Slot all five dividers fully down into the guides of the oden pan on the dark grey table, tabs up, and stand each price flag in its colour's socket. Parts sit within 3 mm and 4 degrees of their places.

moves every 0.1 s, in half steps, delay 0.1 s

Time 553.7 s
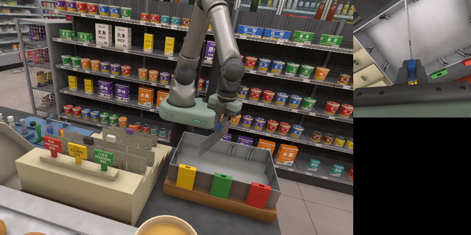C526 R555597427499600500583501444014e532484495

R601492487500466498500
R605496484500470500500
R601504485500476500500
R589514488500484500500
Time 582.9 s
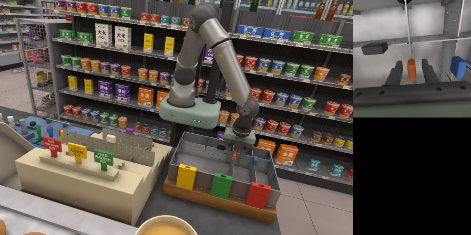C526 R573629426500600500597500476040e525504464

R480440498500498500500e467472532
R459432497500496500500
R429448496500488500500
R409470496500478500500
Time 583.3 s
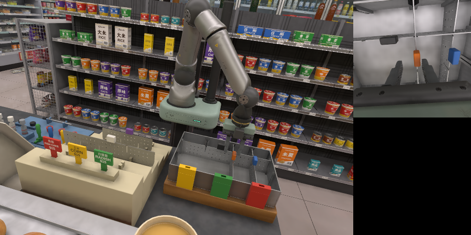C526 R568617426500600500597500477040e519498471

R405486497502470500500
R411490496502466500500
R419490495500464500500
R421490497500464500500e448496522
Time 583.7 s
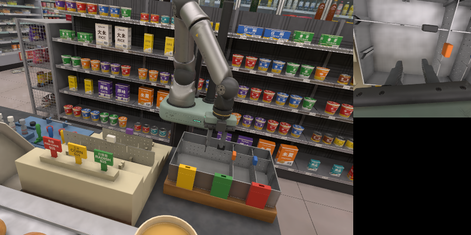C526 R548613425500600500600500498040e507494478

R421490497500464502500e448498522
R421490495500464502500
R423492497500464500500
R423492497500464500500
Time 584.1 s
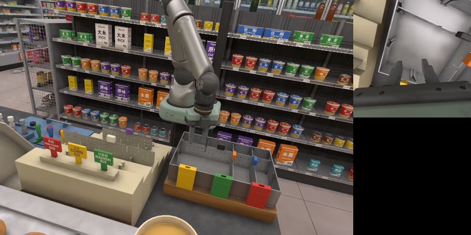C526 R531610424500600500597500526040e496493484

R421490497500464500500
R421490495500464500500
R423490495500464500500
R423490497500464500500e452510524
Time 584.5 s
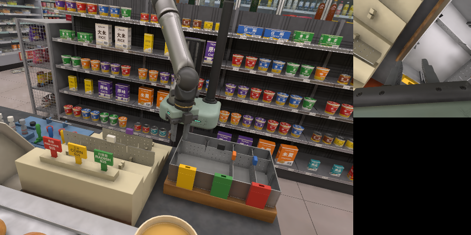C526 R514608423500600500586500551040e486493489

R423490497500464500500e450512524
R421492497500464502500e454514521
R423492495500464502500
R423490497500464500500
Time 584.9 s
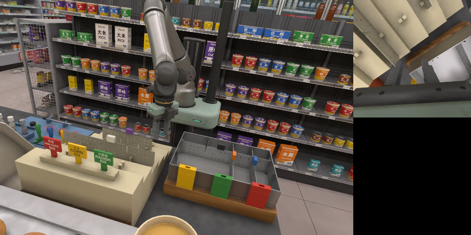C526 R496606422500600500568500573040e476496494

R421490497500464500500
R421492497500464500500
R415490496500464500500
R409490494500466500500e454528523
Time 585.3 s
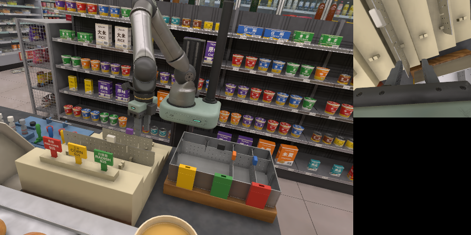C526 R479604422500600500545500589040e467500499

R411492496498474500500e458530519
R417498495498482502500e465526514
R437504497500490502500
R458512499
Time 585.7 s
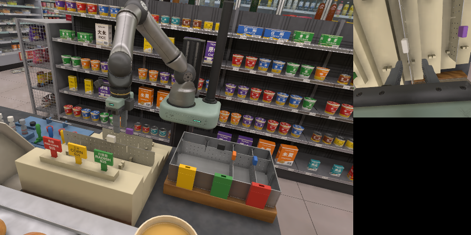C526 R459602421500600499526501597040e457506503

R478516499
R492514499
R500510498
R502506500
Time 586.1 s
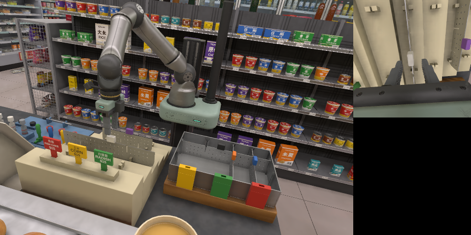C526 R453605420500600500525500597040e455509503

hold
hold
hold
R500520500
R500540500500498500500
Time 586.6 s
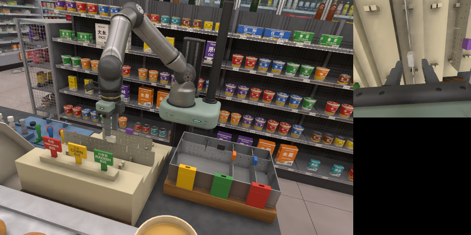C526 R453606420500600500525500597040e455509503

R502548500
R502546500
R500536500
R500524500
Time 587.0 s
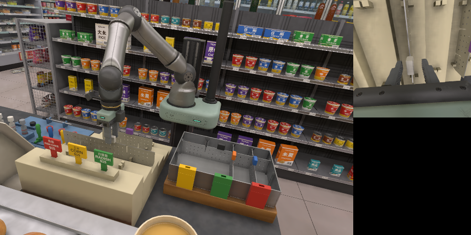C526 R454615420500600500524500597040e452513500

R500512500
hold
hold
hold
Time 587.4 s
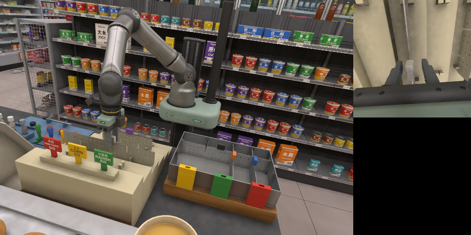C526 R454619420500600500524500597040e452514498

R500498500500500500460
hold
R500500500
hold
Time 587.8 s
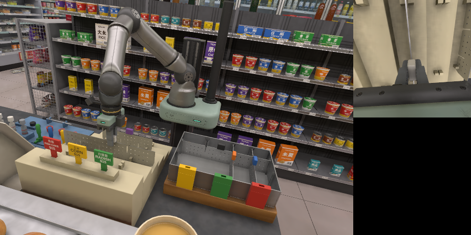C526 R454619420500600500524500597014e452514499

R500492500
R500478500
R508462499500502500500e508484513
R526450499500506500500e517474512
R546452501500514500500e529466505
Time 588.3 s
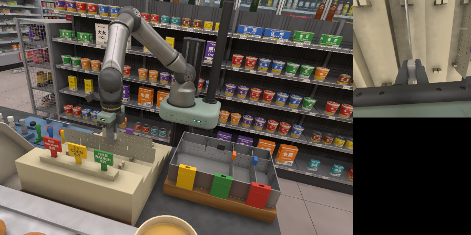C526 R454614420500600500525500597014e453512500

R560464499500526500500
R562480499500534500500
R554488500500536500500
R546492499500534500500
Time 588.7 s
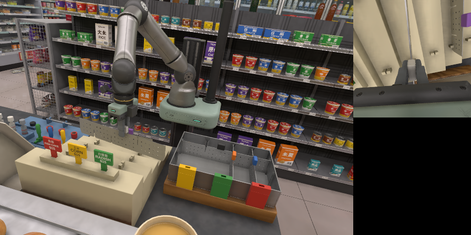C526 R466607420500600500542500591014e460505500

R538492500500534500500
R536492500500536500500
R536492500500536500500
R534494500502534502500
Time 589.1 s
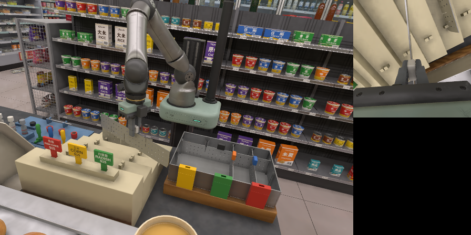C526 R475606420500600499566501576014e467500498

R534494500502534500500
R534492500500536500500e523488493
R534492500500536500500
R536492500500534500500
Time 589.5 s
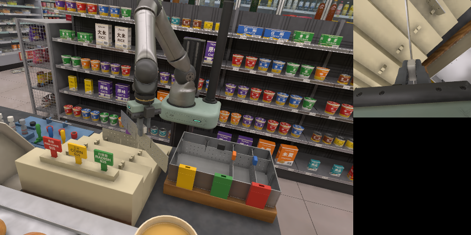C526 R483605420500600500584500554014e473497496

R536494500500534500500
R534494500500536500500
R534492498500536500500
R534492500502534500500
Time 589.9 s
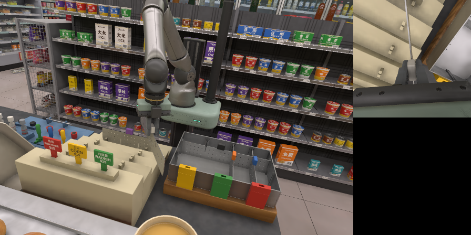C526 R491604420500600499596500529014e480494494

R536492500502534500500
R534494500500536500500
R534492500500536500500
R534492500500536500500
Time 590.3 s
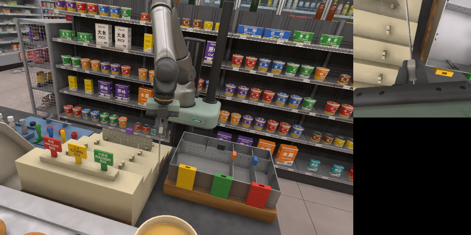C526 R499603420500600500600500501014e486491493

R536494500500536500500
R536494500500534500500e520496496
R534492500502534500500
R534492500502536500500
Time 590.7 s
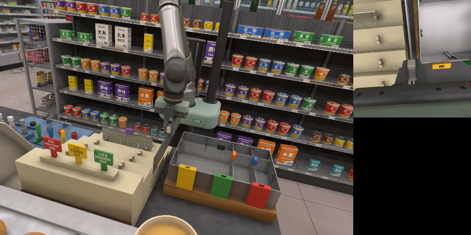C526 R507601420500600500596500473014e492490492

R536492500500536500500
R534494500500534500500
R534494500500534500500
R534494500500536500500
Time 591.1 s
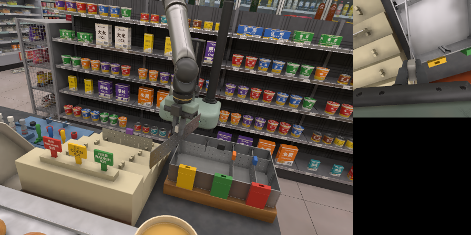C526 R514600420500600500585500448014e497489491

R536492500500536500500
R534492500500536500500
R534492500500536500500
R534492500500534500500
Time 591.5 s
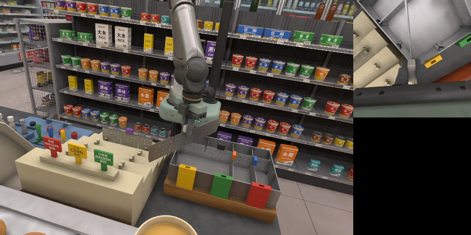C526 R522599420500600500567500426014e503487490

R536494498500534500500
R536494498500536500500
R536492500500536498500
R534492500500536498500
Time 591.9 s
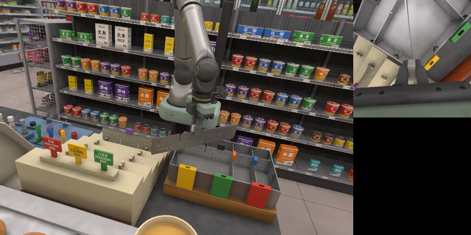C526 R530598419499600500544500410014e508487490

R534492500500534500500e511502495
R536494500500534500500
R536494500500536500500
R540494499500536500500
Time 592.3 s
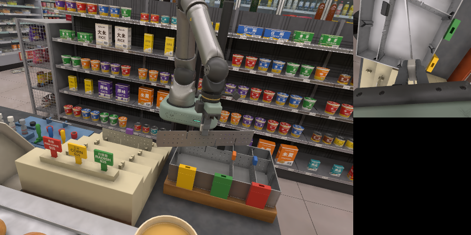C526 R538597419500600500517500402014e511487489

R544496499500536498500
R552500500500534498500
R560508499500532500500
R558518499500524500500
